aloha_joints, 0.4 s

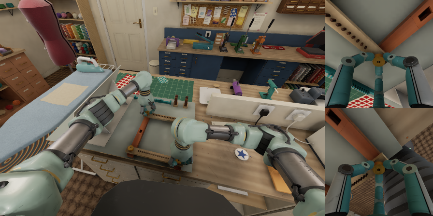R joints 64 20 -85 120 108 -121 -53, 358 -38 965, 0 0 -100, -98 -20 0, 23, tips 0 -20 146, 17 9 146, -16 10 146. L joints 68 14 -61 49 96 -114 44, 641 166 965, -1 0 -100, -92 38 1, 23, tips 0 19 146, 17 -10 146, -17 -10 146. Torso joints 503. Base. Head 7 44. Camera 110 10 1541, 71 8 -70, 11 -99 0
[1.191, 0.240, -1.065, 0.856, 1.679, -1.981, 0.766, 0.16, 0.000, 0.019, 0.146, 0.017, -0.010, 0.146, -0.017, -0.010, 0.146, 1.121, 0.357, -1.489, 2.096, 1.886, -2.112, -0.927, 0.16, 0.000, -0.020, 0.146, 0.017, 0.009, 0.146, -0.016, 0.010, 0.146, 0.503, 0.000, 0.000, 0.000, 0.114, 0.775]

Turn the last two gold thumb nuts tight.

[1.178, 0.238, -1.028, 0.866, 1.659, -2.003, -0.216, 0.06, 0.000, 0.011, 0.143, 0.008, -0.004, 0.141, -0.008, -0.005, 0.141, 1.205, 0.361, -1.586, 2.101, 1.847, -1.976, 0.027, 0.06, 0.000, -0.014, 0.143, 0.009, 0.006, 0.142, -0.009, 0.003, 0.142, 0.504, 0.000, 0.000, -0.001, 0.114, 0.775]
